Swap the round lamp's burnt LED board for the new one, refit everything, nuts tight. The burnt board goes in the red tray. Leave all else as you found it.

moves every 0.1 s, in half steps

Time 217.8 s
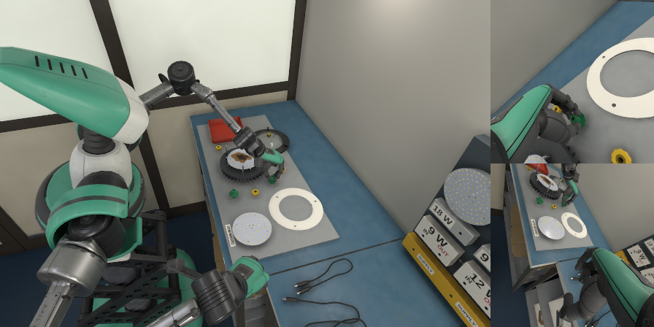C542 R496662324500600500550500587029t516516607i516578607m506543574r490540566l478539559e412631270 L524689444500600500403500474009t515467624i525444626m506442626r490457556l478458551e442614495

Lt500502500i500498500m500497500
Lt500504500i500495500m500495500
Lt500510500i500487500m500489500r500501502l500501501
Lt500510500i500486500m500489500r500502506l501502505
Lt500506500i499490500r500502504l500502504
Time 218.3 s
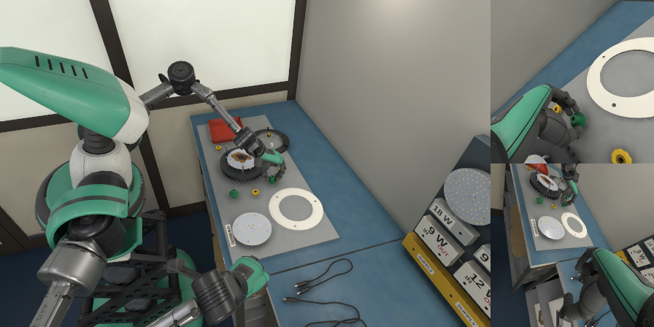C542 R496662324500600500550500587029t516516607i516578607m506543574r490540566l478539559e412631270 L524690444500600500403500474029t514476624i525432626m506431626r490458558l478459552e442614495

Li499496500r500502506l501501506
Lt501500500r500501505
L498498499l501500504
L500478500l500500502
L500454500r500500501e491472499
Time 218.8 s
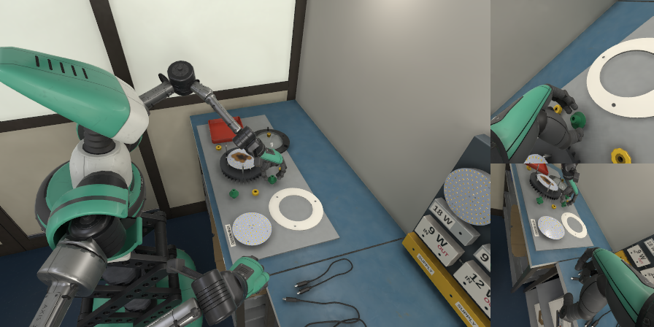C542 R496662324500600500550500587029t516516607i516578607m506543574r490540566l478539559e412631270 L524688444500600500403500474034t515478624i524429626m506428626r490460565l479461559e441613495

L500436500
L498428499
L489430510500506500500
L474442522500514500500
L448464546500528500500
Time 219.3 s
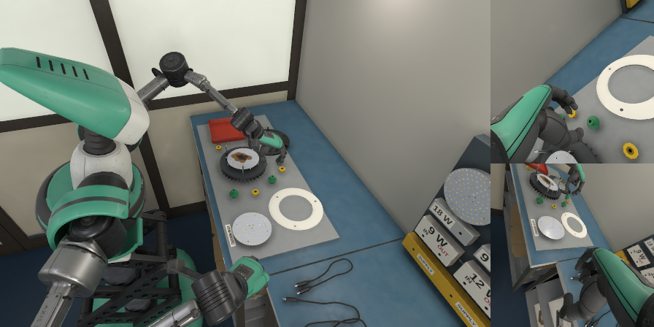C542 R496662324500600500550500587029t516516607i516578607m506543574r490540566l478539559e412631270 L521671446501600500402500479034t515478624i524428626m506428626r490460566l479461559e435606499

L421486567500542500500e399512582
L407498580500548500500e378530586
L405500579500550500500e371544575
L423510564499542502500e394544551
L447518543499530502500
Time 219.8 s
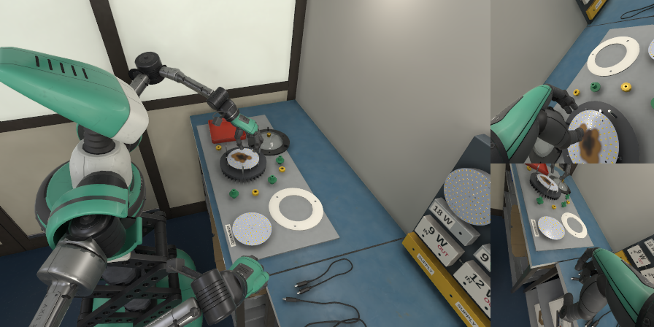C542 R496662324500600500550500587029t516516607i516578607m506543574r490540566l478539559e412631270 L499669465502600500402502519034t515478624i524428626m506428626r490460566l479461559e405614518

L472516523499516502500
L490508508
L499502502
hold
hold
Lt500504501i500494500m500498500r500500501
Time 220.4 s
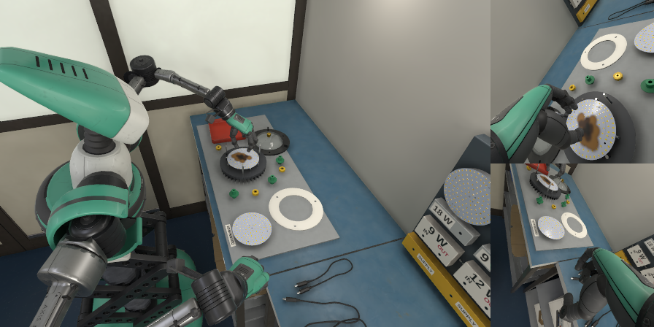C542 R496662324500600500550500587029t516516607i516578607m506543574r490540566l478539559e412631270 L496672468501600499403502526034t515478624i524428626m506428626r490460566l479461559e400617520

Lt499521502i500475498m500485500r499500509l500500502
Lt499540495i499458491m499466495r497483537l500497524
Lt500548484i498454484m498452487r494444547l495469544
Lt499537481i497468484m498459483r497420529l490428531
Lt499520487i498483489m498476488r499433504l489421501
